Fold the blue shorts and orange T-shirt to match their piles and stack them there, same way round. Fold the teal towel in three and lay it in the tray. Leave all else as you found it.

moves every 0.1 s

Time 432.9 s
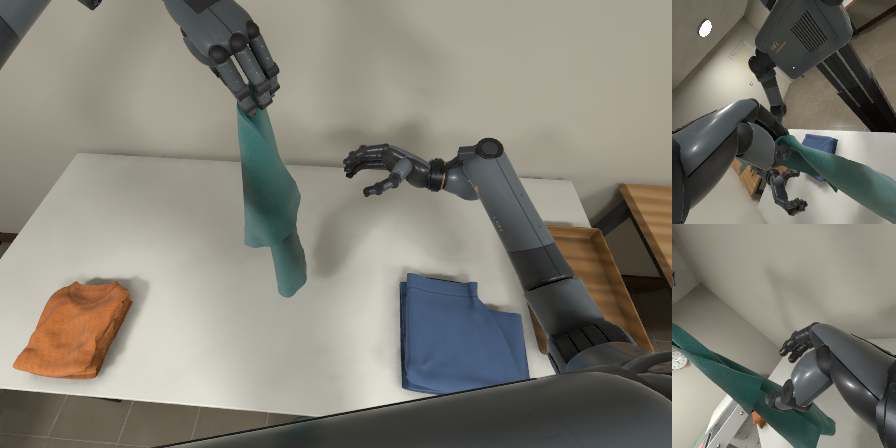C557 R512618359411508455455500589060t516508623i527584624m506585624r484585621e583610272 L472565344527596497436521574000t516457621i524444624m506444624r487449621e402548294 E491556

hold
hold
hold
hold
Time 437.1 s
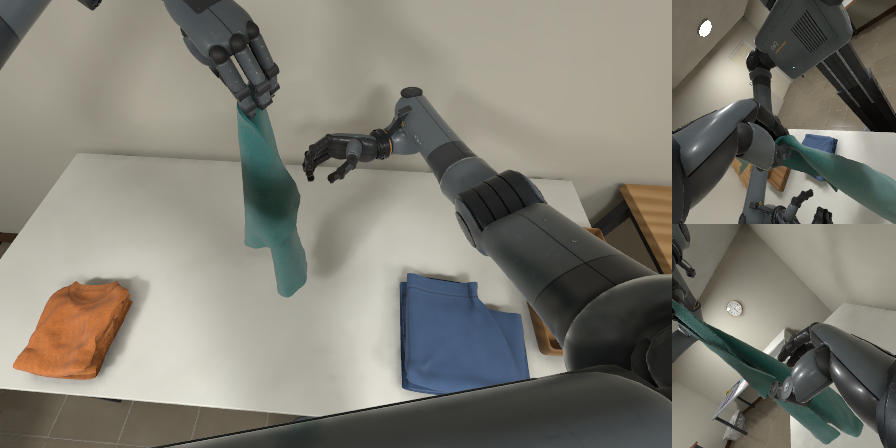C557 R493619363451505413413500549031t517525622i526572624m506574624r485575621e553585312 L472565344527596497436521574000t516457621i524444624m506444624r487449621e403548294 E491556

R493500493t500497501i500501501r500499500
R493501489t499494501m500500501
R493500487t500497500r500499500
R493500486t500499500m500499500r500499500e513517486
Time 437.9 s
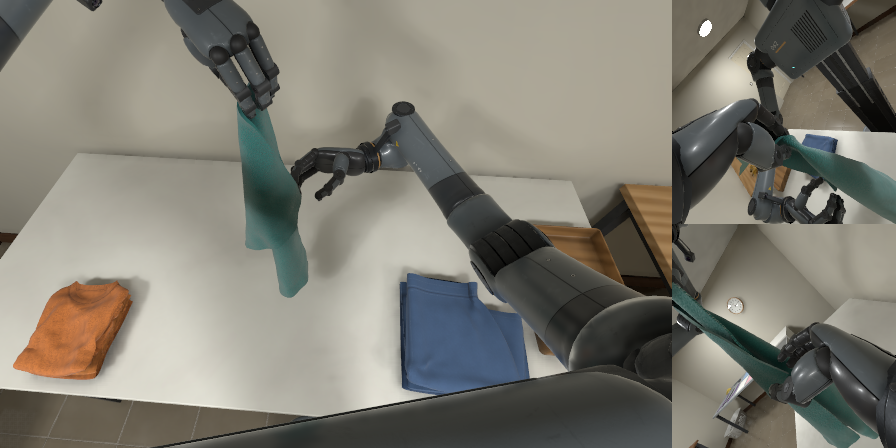C557 R487619353451505413413500549036t517520623i526573625m506573625r485573621e560597302 L472565344527596497436521574000t516457621i524444624m506444624r487449621e403548294 E491556

R495500489t500499500i500499500r500499500
R495501490t500501500
R495500490
R495500490
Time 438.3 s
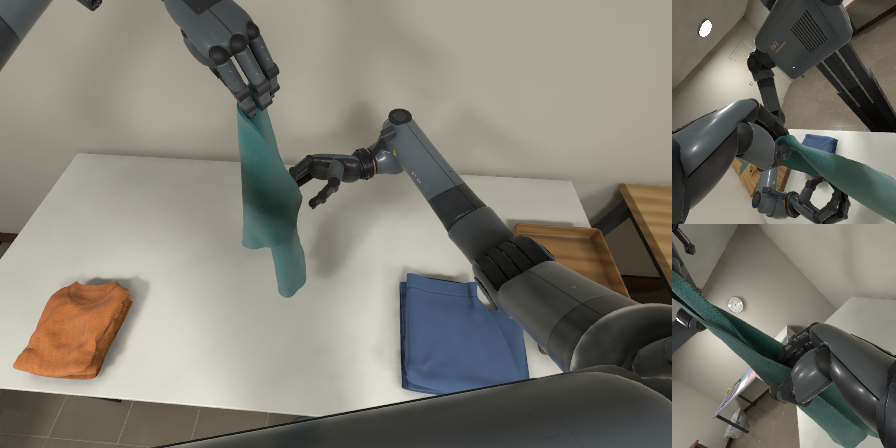C557 R484620348451506413413500549035t517521623i526572625m506572625r485572621e561601298 L472565344527596497436521574000t516457621i524444624m506444624r487449621e402548294 E491556

R496500492
R498500495
hold
R500500500
hold
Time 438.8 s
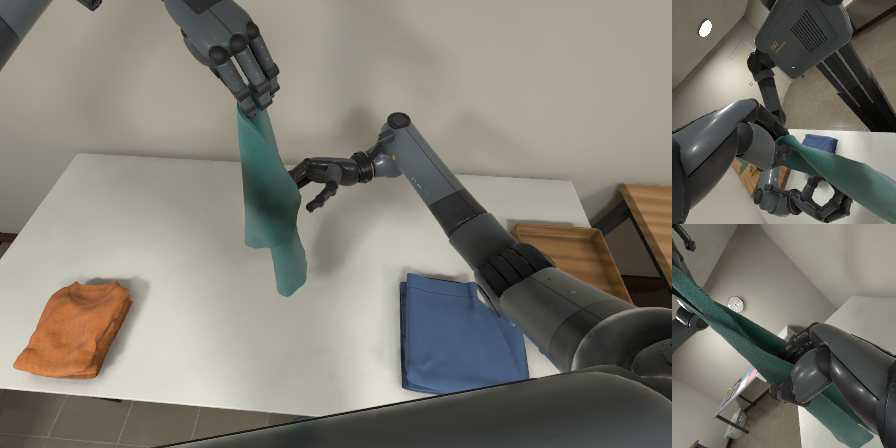C557 R483620346451505413413500549035t517521623i526572625m506572625r485572621e562603296 L472565344527596497436521574000t516457621i524444624m506444624r487449621e402548294 E491556

hold
hold
hold
hold
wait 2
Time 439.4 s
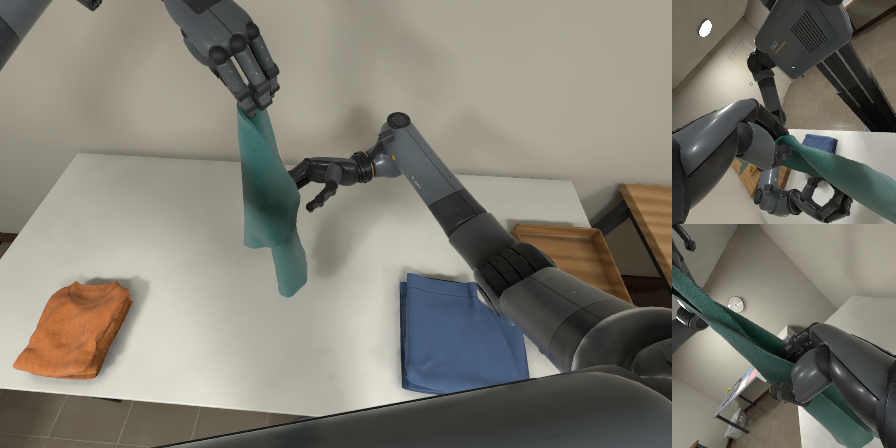C557 R483620346451505413413500549035t517521623i526572625m506572625r485572621e562603296 L472565344527596497436521574000t516457621i524444624m506444624r487449621e402548294 E491556

hold
hold
hold
hold
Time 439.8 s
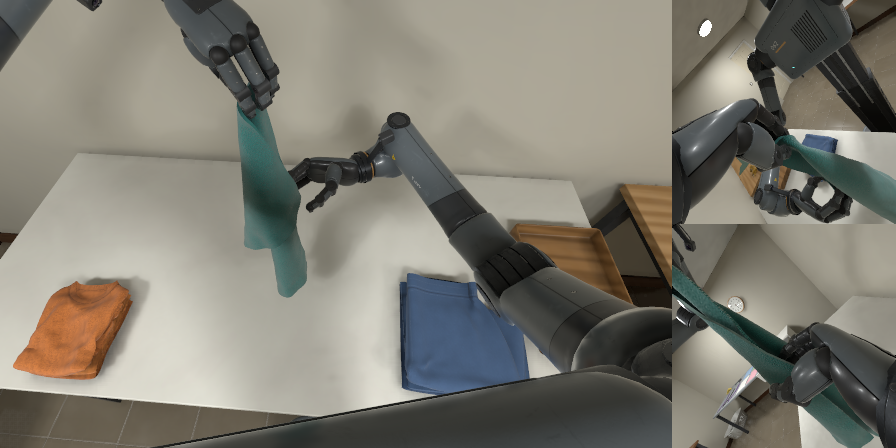C557 R483620346451505413413500549035t517521623i526572625m506572625r485572621e562603296 L472565344527596497436521574000t516457621i524444624m506444624r487449621e402548294 E491556

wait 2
R500500499t500502500i500498500m500498500r500498500
R499500498t500505499i500495499r500497500
R499500497t500501500i500497500m500498500r500498500
R499500498t500503500i500497500r500495500
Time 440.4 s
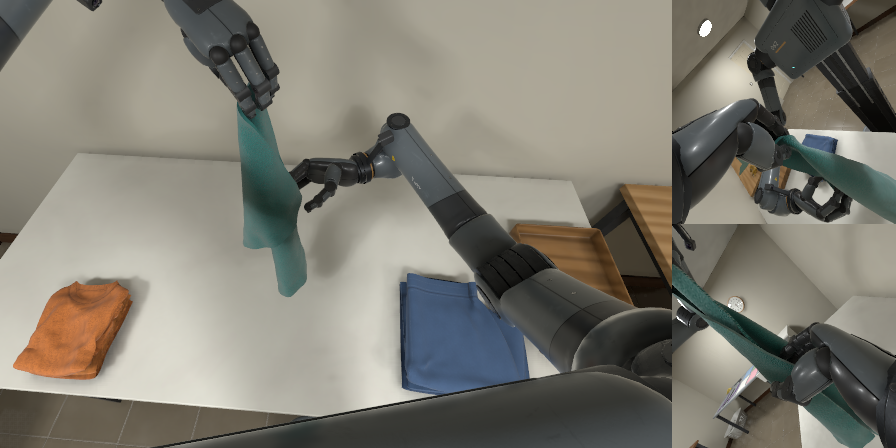C557 R483620346451505413413500549029t517524623i526569625m506571625r485570621e562603295 L472565344527596497436521574000t516457621i524444624m506444624r487449621e402548294 E491556

R499500499t501513497i499492498m500496498r501494500
R499500499t500503500i500496500m500495500r500496500
Rt500501501
R500500499t500497501i500501500m500501500r500498500
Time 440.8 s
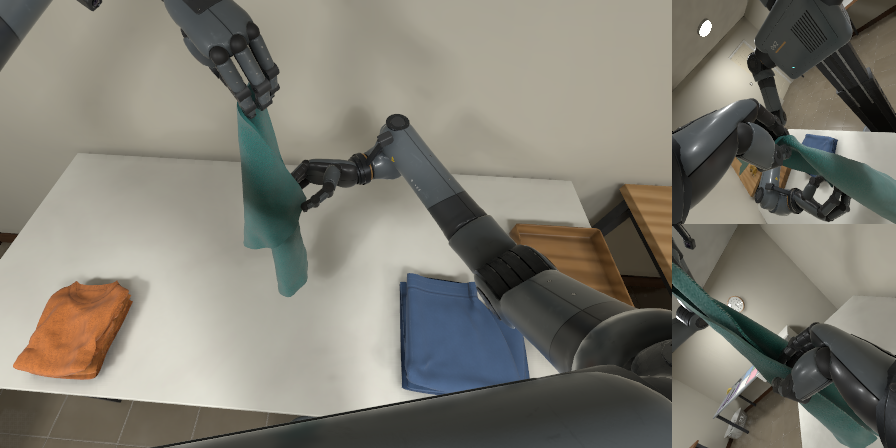C557 R483620345451505413413500549019t517529623i525564625m506566624r486565621e562603295 L472565344527596497436521574000t516457621i524444624m506444624r487449621e402548294 E491556

Rt501510498i500494498m500498499r500495500
Rt499500500i500501500m500499500r500501500
Rt500503499i500499500r500497500
Rt499497501i500502501r500499500
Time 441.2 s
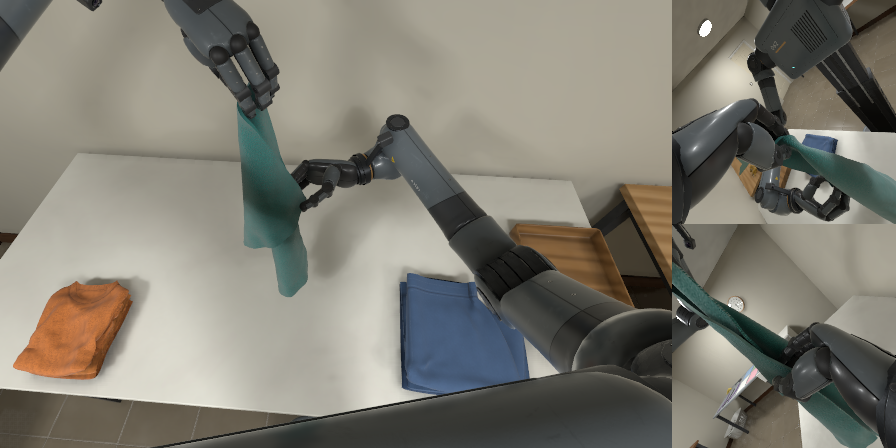C557 R483620345451505413413500549015t517532622i525562624m506565624r486563621e562603295 L472565344527596497436521574000t516457621i524444624m506444624r487449621e402548294 E491556

Rt500500501r500497500
Rt501513496i499493498m500496499
Rt500500501i500499500m500498500r500501500
Rt500502500i500499500r500499500
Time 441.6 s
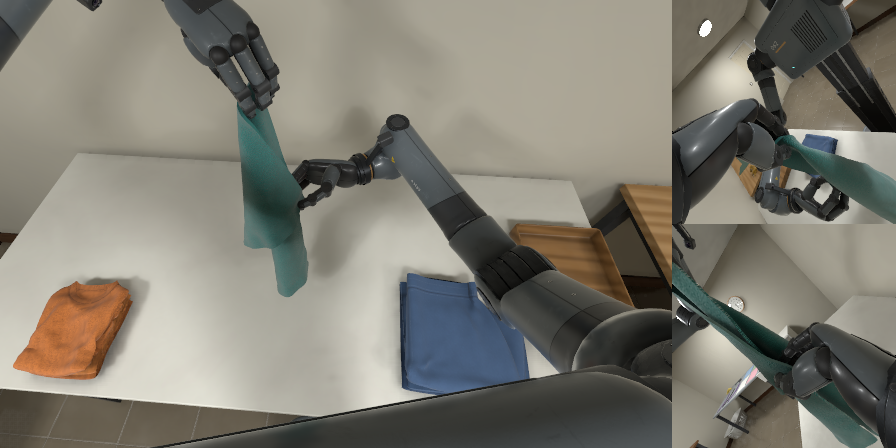C557 R483620345451505413413500549007t517537622i525560623m506563624r486561621e562603295 L472565344527596497436521574000t516457621i524444624m506444624r487449621e402548294 E491556

Rt501511496i499494498m500497499r500498500
Rt503524490i499487495m500493497r500497500
Rt503522490i499487495m500493497
Rt503524488i499485494m500493497r500498500
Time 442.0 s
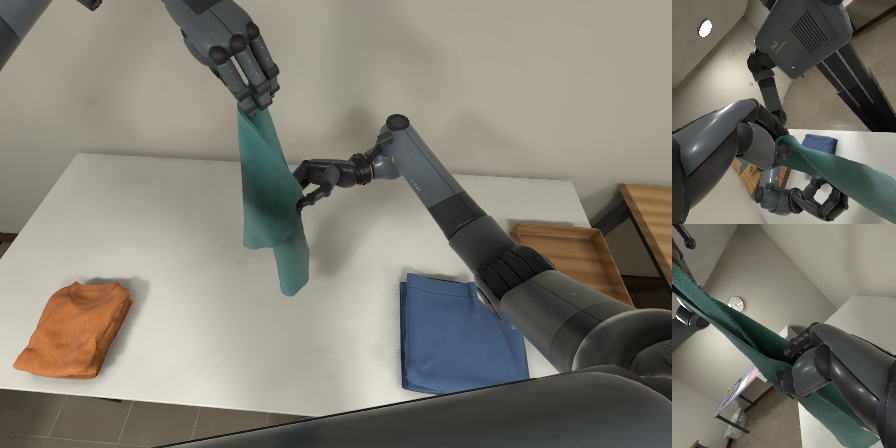C557 R483620345451505413413500549003t517541621i525558623m506561623r486558621e562603295 L472565344527596497436521574000t516457621i524444624m506444624r487449621e402548294 E491556

Rt504524488
Rt504525488i499484494m500492498
Rr500499500
Rt504525487m500491497r500499500
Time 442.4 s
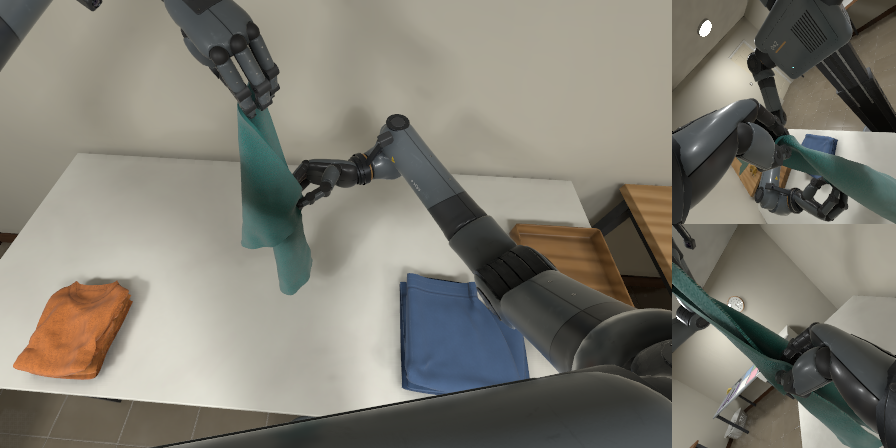C557 R483620345451505413413500549002t517541621i525558624m506561624r487557621e562603295 L472565344527596497436521574000t516457621i524444624m506444624r487449621e402548294 E491556

Rt504526487i499483493r500498500
hold
Ri499482493
Rm500491496
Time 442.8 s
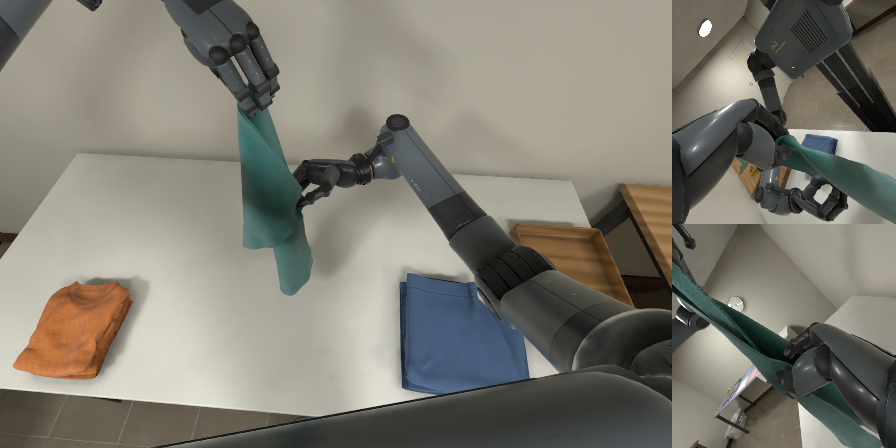C557 R483620345451505413413500549002t517541621i525558624m506560624r487555621e562603295 L472565344527596497436521574000t516457621i524444624m506444624r487449621e402548294 E491556

Rt504527487
Rt504527486m500490496r500499500
hold
hold
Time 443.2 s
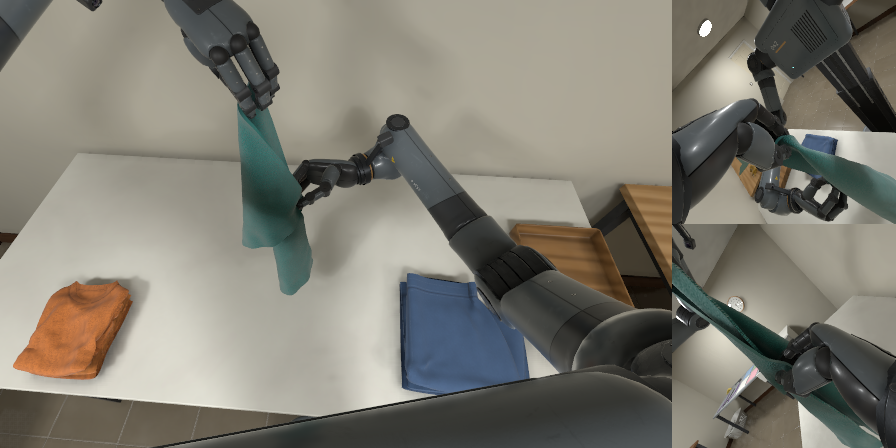C557 R483620345451505413413500549002t517541622i525558624m506560624r487555621e562603295 L472565344527596497436521574000t516457621i524444624m506444624r487449621e402548294 E491556

Rt504528486
hold
hold
Ri498481492
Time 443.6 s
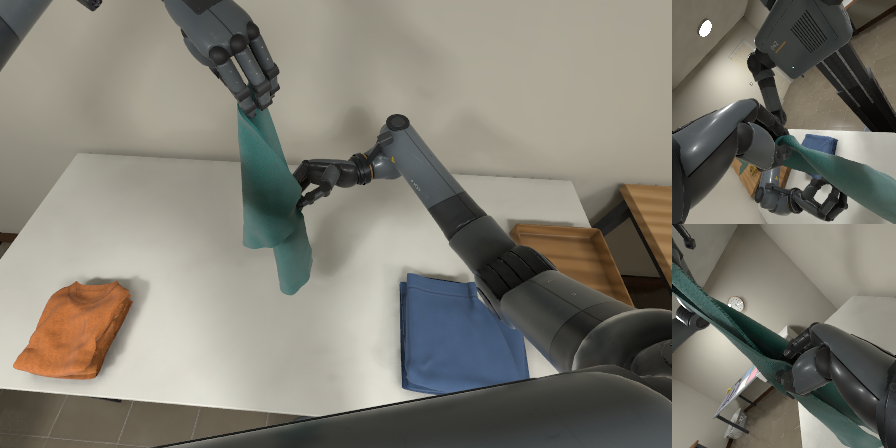C557 R483620345451505413413500549002t517541622i525558624m506560624r487554621e562603295 L472565344527596497436521574000t516457621i524444624m506444624r487449621e402548294 E491556

hold
hold
Rr500499500
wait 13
R500499500502501499500 L499499499500496501500
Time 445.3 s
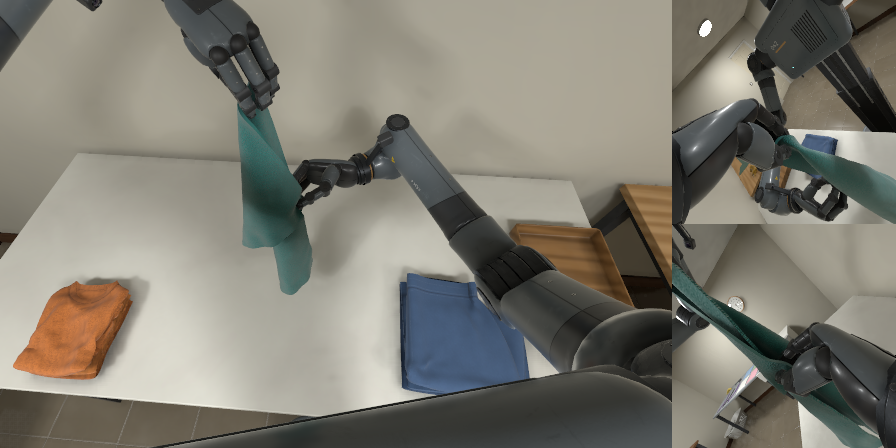C557 R483620345451505413413500549002t517541622i525558624m506560624r487553621e562603295 L472565344527596497436521574000t516457621i524444624m506444624r487449621e402548294 E491556

R501498500503503498500 L498498499500491501500
R501498500504504498500 L497498499500489500500
R501498500504503497500 L496498499500489500500
R501497501504503497500 L495498499500488500500
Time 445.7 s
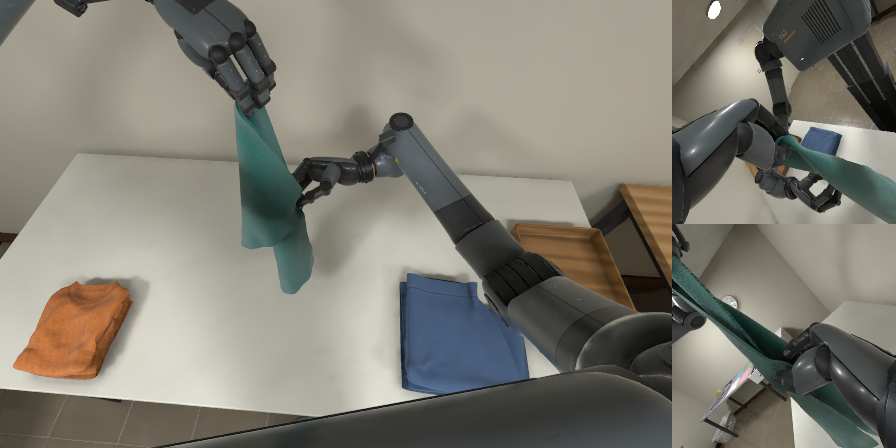C557 R483619346448512416415501553002t517541622i525558624m506560624r487553621e565604293 L471565344526596501425520563000t516457621i524444624m506444624r487449621e398548290 E491556

R500496501505504497500 L496498500500487500500
R501496501505504497500 L496499501500487500500
R501496502504504497500 L495499501500487500500
R501496503504505497500 L495499500500487500500e485496485
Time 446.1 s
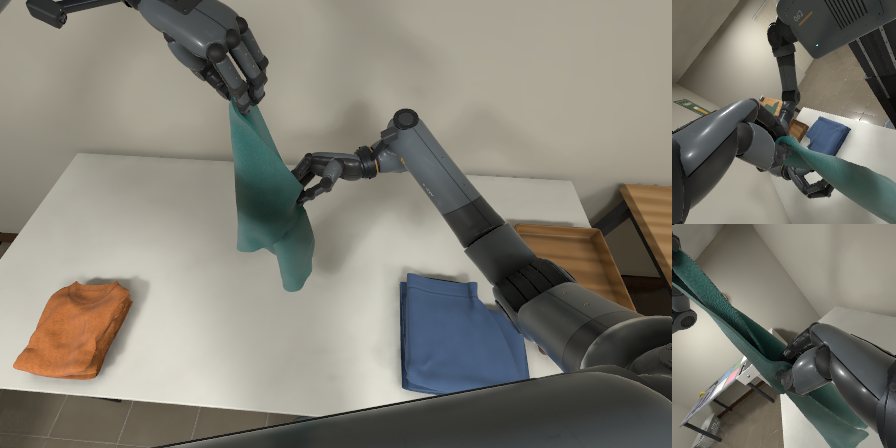C557 R483618347443520420418501558002t517541622i525558624m506560624r487553621e568605291 L469564345526596506414520547000t515457621i524444624m506444624r487449621e392549285 E491556

R501496502505505496500m500489496 L495499500500486500500
R502495502505504496500 L494499501500486500500
R501494503505504497500 L493499501500486500500
R501494503505505497500 L493500501500485500500
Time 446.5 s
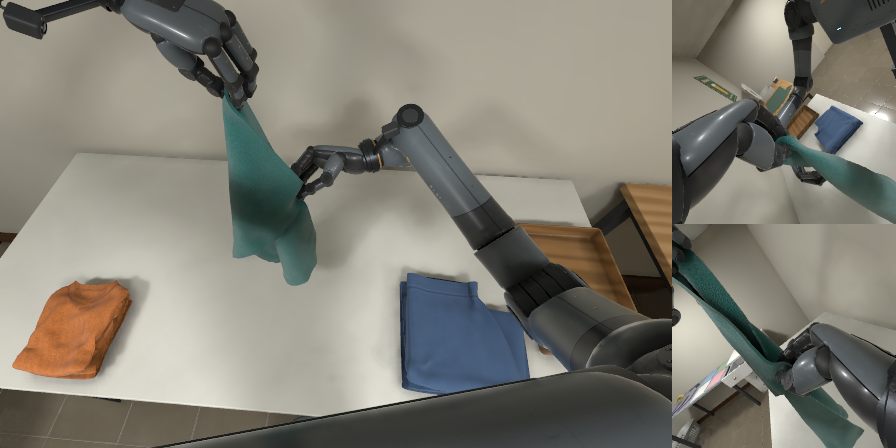C557 R483616348440529426423500563001t517541622i525558624m506560625r487553621e572605289 L466564345524596511406520528000t515457621i524445624m506444624r487449621e386546278 E491556

R501494503506505496500 L493499501500485500500
R501494503506505496500 L493499501500485500500
R502493504505505496500 L493500501500485499500
R502493504506505495500 L493501502500485499500
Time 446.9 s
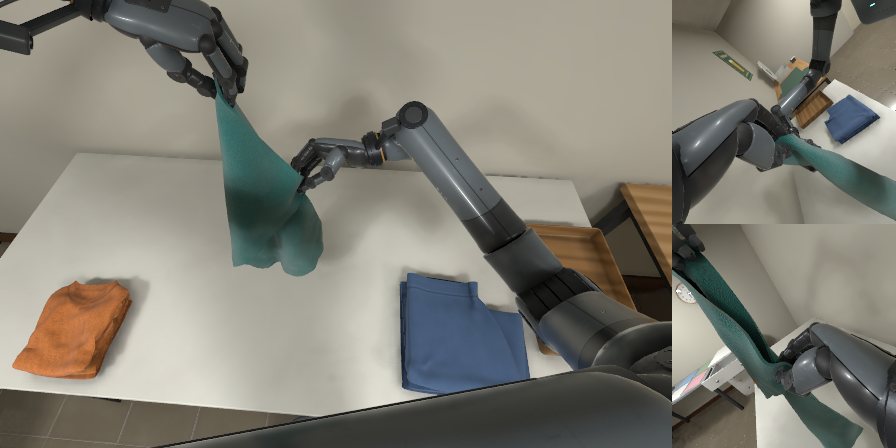C557 R484614350437538433427500569001t517541622i525558624m506560625r487553621e576605288 L463563346521596516402520508000t515456621i524445624m506444624r487449621e381545271 E491556

R502493504506506494500 L492500503500485500500
R502492504506506494500 L491500504500485500500t506473486e492490484
R503492505506506495500 L491501504500485499500e493491485
R503491505506506495500 L491502503500486499500i499517493e494493486
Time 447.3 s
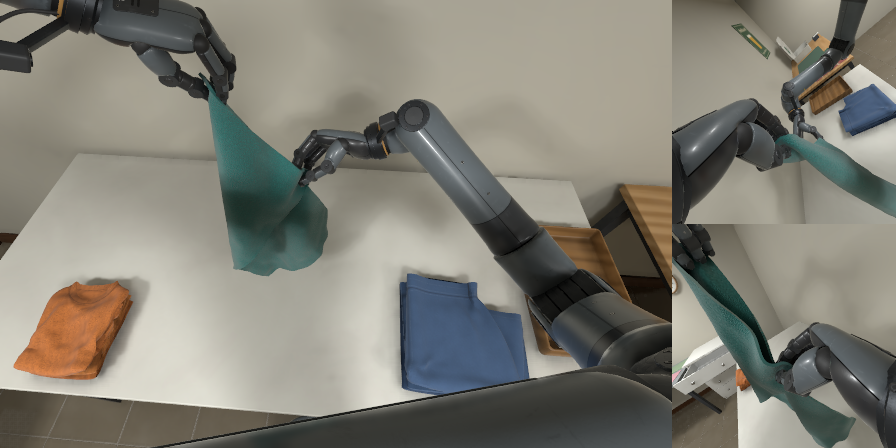C557 R485611353435551444434499575001t517542622i525558624m506561625r487553621e580604287 L459564348518596521404522483000t515456621i524445624m506444624r487449621e378542264 E491556

R504491505506506495500 L491502504500486499500e495494487
R504490506506506495500 L491501505500486499500e496492488
R504491506505506495500 L491502504500487500500i499518492
R503491506505505495500 L491502504500487500500
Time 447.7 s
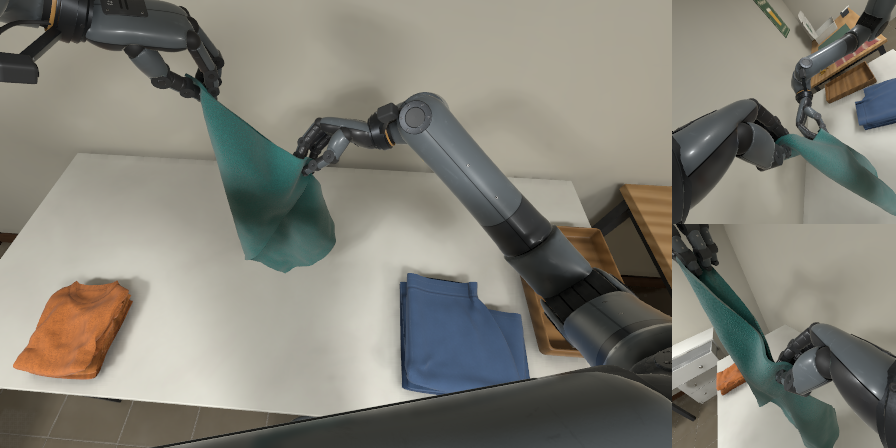C557 R486607355434559453441497580001t517542622i525558624m506561625r487553621e583602287 L455565350515596524409523465000t515456621i524445624m506444624r487449621e376539258 E491556

R503491506505505495500 L490502505500487499500r500501500
R503491506505505495500 L490502505500488499500
R503491506505505496500e507494503 L491503504500488500500
R504491506505504496500t505528486 L491502505500489500500
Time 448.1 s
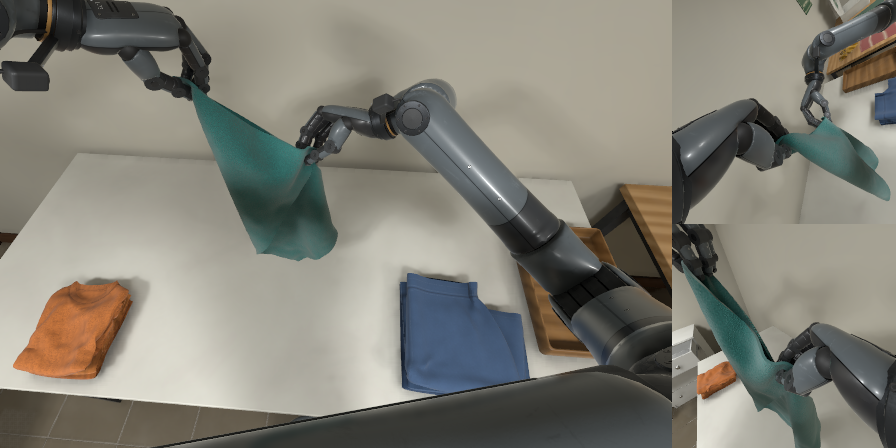C557 R488603359436568465447495585001t517542622i525558624m506561625r487553621e585600288 L450566352510596526419523446000t515456621i524445624m506444624r487449621e375537254 E491556

R504492505504504496500i498480492 L493502504500490500500
R502495503 L495501503500494500500
Rm500488495r500499500
hold
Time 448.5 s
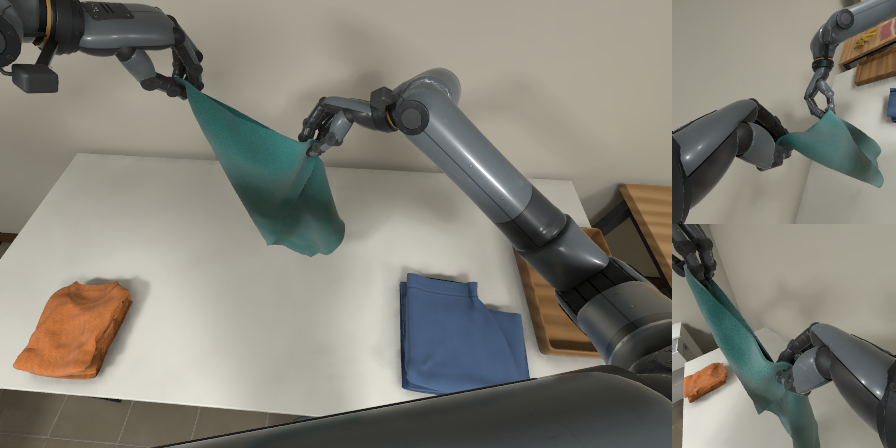C557 R489601360437572469450494587001t516542622i524558625m506561625r487553621e586599289 L448566354508596527424524439000t515456621i524445624m506444624r487449621e374536253 E491556

Rt505529485
Rm500487494
Ri498480491
hold
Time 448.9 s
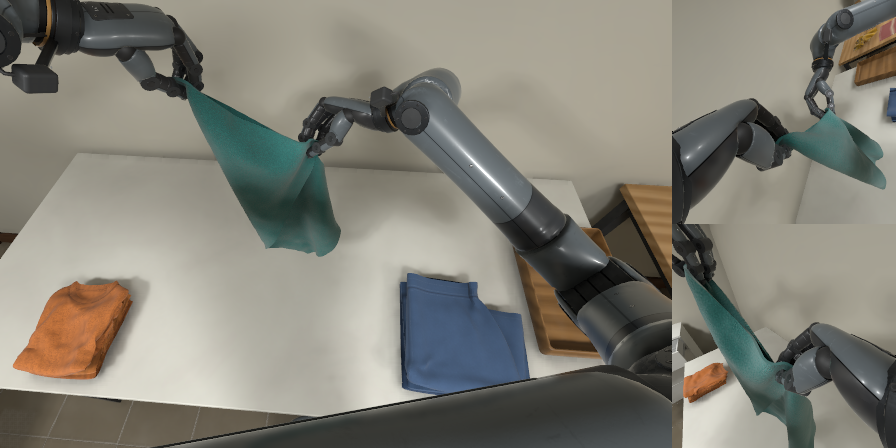C557 R489601360437571469450494587001t516542622i524558625m506561625r487553621e586599289 L448567354508596527424524439000t515456621i524445624m506444624r487449621e374536253 E491556

hold
hold
hold
hold
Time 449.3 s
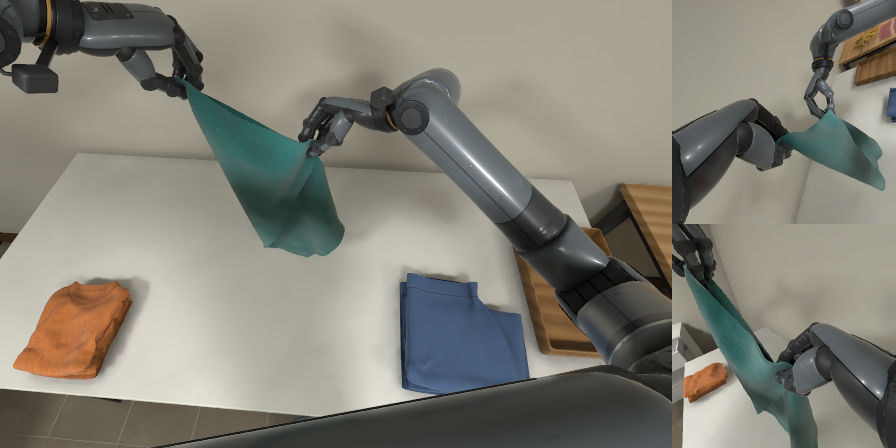C557 R489601360437571469450494587001t516542622i524558625m506561625r487553621e586599289 L448567354508596527424524439000t515456621i524445624m506444624r487449621e374536253 E491556

hold
hold
hold
hold
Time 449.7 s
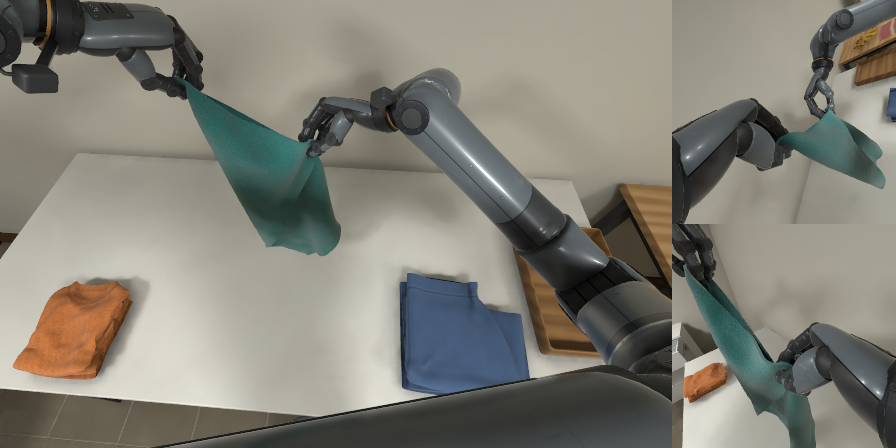C557 R489601360437571469450494587001t516542622i524558625m506561625r487553621e586599289 L448567354508596527424524439000t515456621i524445624m506444624r487449621e374536253 E491556

hold
hold
hold
hold
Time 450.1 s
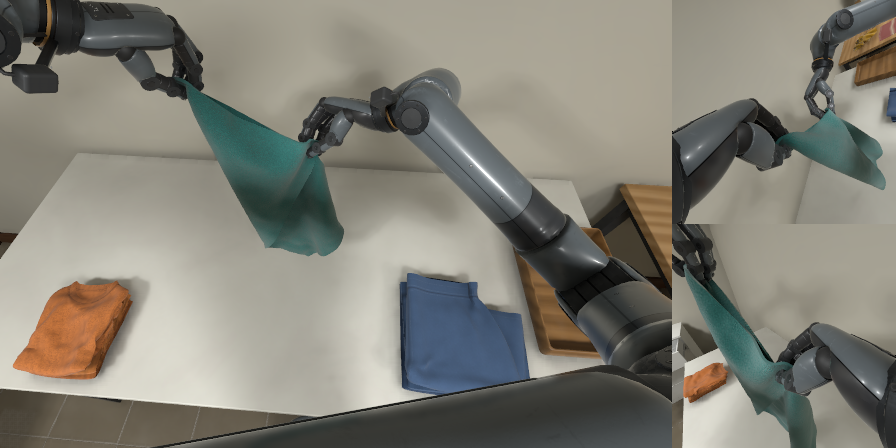C557 R489601360437571469450494587001t516542622i524558625m506561625r487553621e586599289 L448567354508596527424524439000t515456621i524445624m506444624r487449621e374536253 E491556

hold
hold
hold
hold
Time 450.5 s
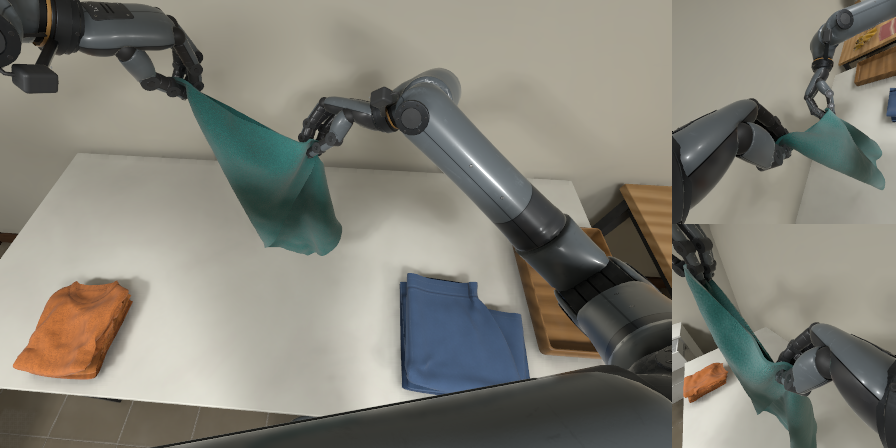C557 R489601360437571469450494587001t516542622i524558625m506561625r487553621e586599289 L448567354508596527424524439000t515456621i524445624m506444624r487449621e374536253 E491556

hold
hold
hold
hold
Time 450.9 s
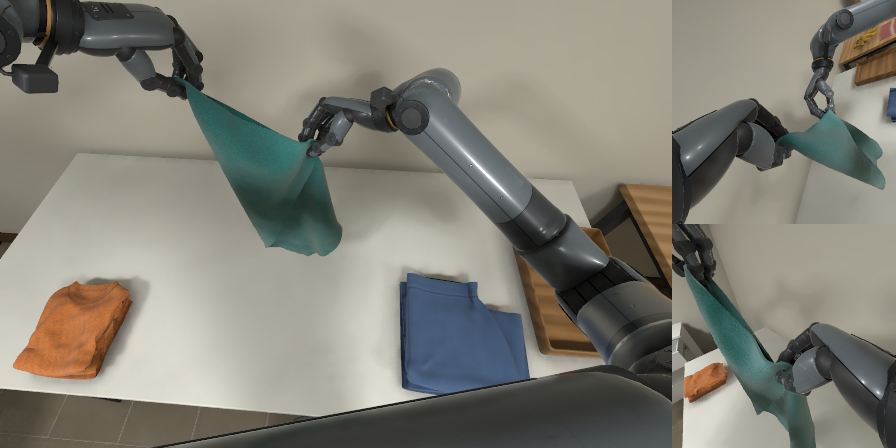C557 R489601360437571469450494587001t516542622i524558625m506561625r487553621e586599289 L448567354508596527424524439000t515456621i524445624m506444624r487449621e374536253 E491556

hold
hold
hold
hold
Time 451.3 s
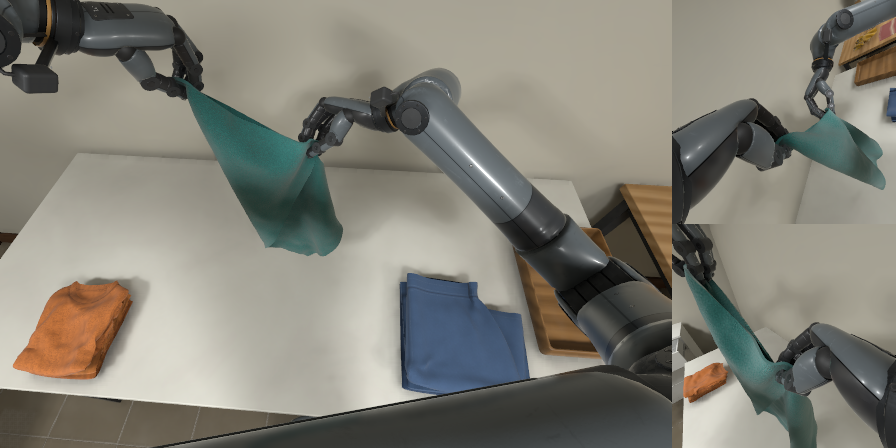C557 R489601360437571469450494587001t516542622i524558625m506561625r487553621e586599289 L448567354508596527424524439000t515456621i524445624m506444624r487449621e374536253 E491556

hold
hold
hold
hold
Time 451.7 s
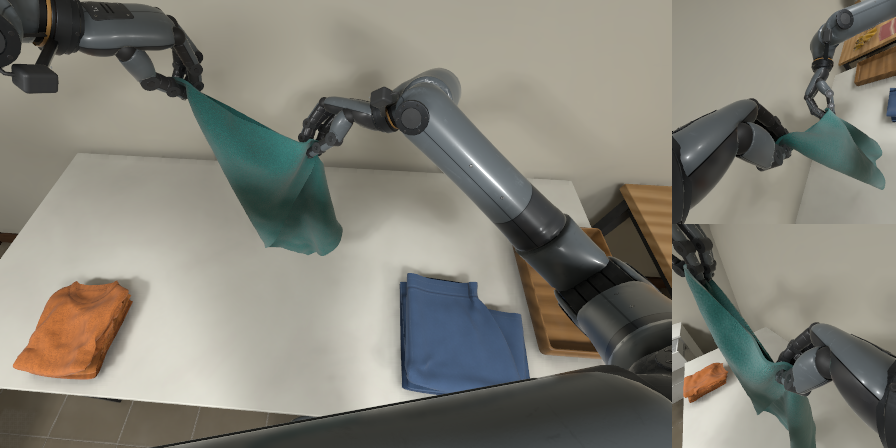C557 R489601360437571469450494587001t516542622i524558625m506561625r487553621e586599289 L448567354508596527424524439000t515456621i524445624m506444624r487449621e374536253 E491556

hold
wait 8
Rt504526487i498481492m500488495
Rt503521491i499485494m500490496
R502501500t503517493i499487495m500491496
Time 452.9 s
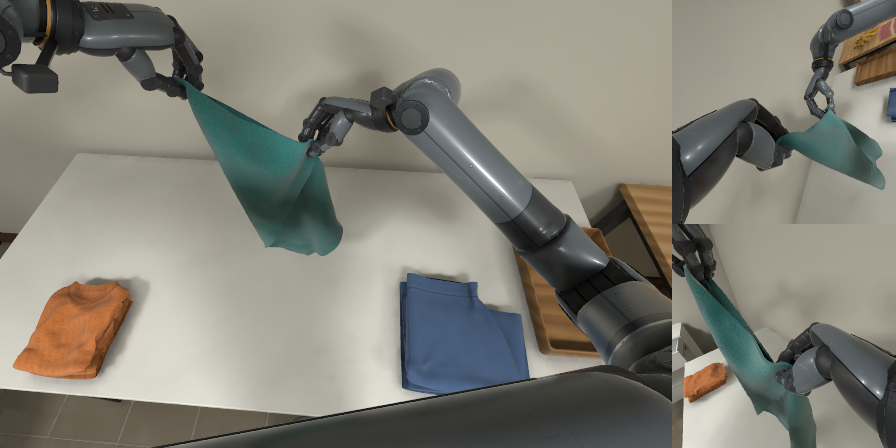C557 R489601360437571469450494587001t516541622i524558625m506561625r487553621e586599289 L448567354508596527424524439000t515456621i524445624m506444624r487449621e374536253 E491556

R503501500t502514495i499488496m500492497r500499500
R503501500t502513495i499489496m500493497
R503502500t502511496i499490496
R504502501t502510497i499491497
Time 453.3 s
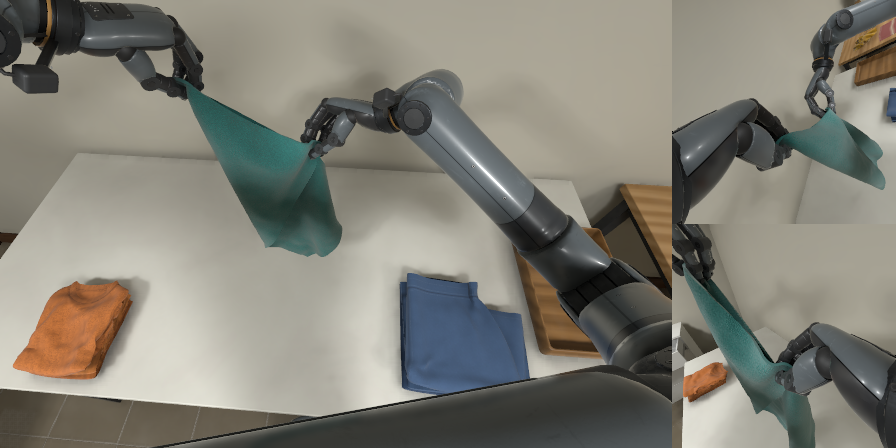C557 R490602361437571469450494587002t516541622i525558625m506560625r487552621e587599288 L448567354508596527424524439000t515456621i524445624m506444624r487449621e374536253 E491556

R504502501m500494498
R503502500t502509497i499491497
R503502500i499491497
R504501500t501509497
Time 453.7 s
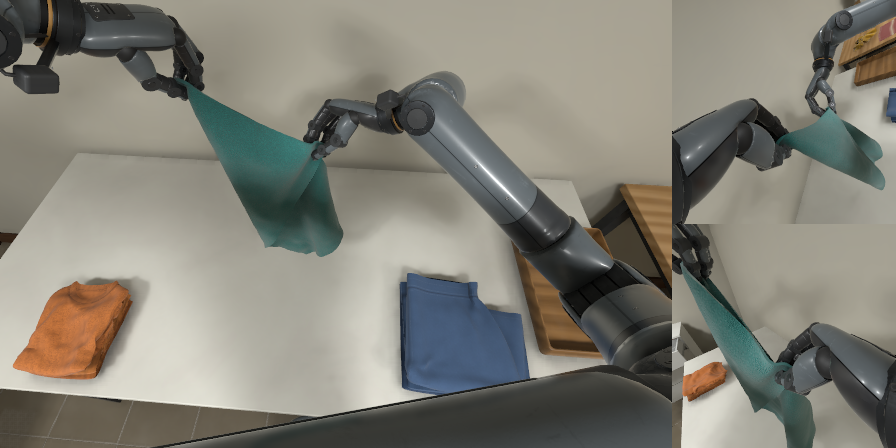C557 R491603361437571469450493586003t517540623i525559625m506560626r487552621e587599288 L448567354508596527424524440000t515456621i524445624m506444624r487449621e374536253 E491556

R504501501
R504502501 Lm500510495
R504502501
R504502501t501508497
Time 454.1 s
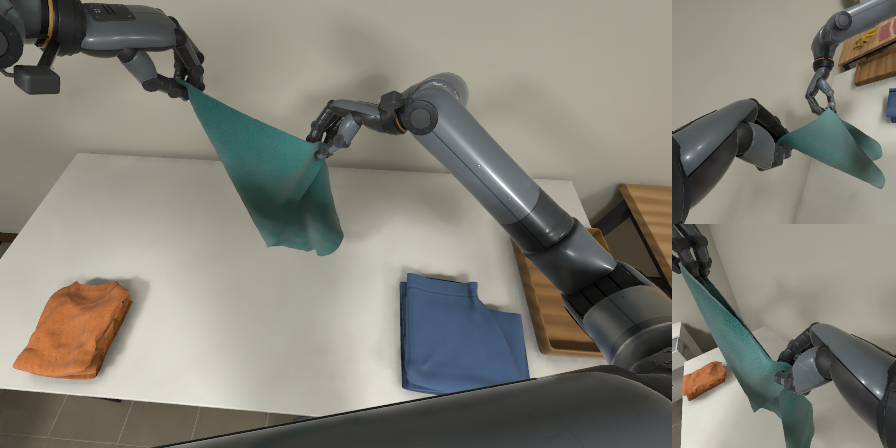C557 R492603361437571469450494586003t517540623i525559625m506560626r487552621e588599287 L448567354509596527424524440000t515456621i524445624m506444625r487449621e374537253 E491556

R504502501
R505502501
R505503500
R505503500
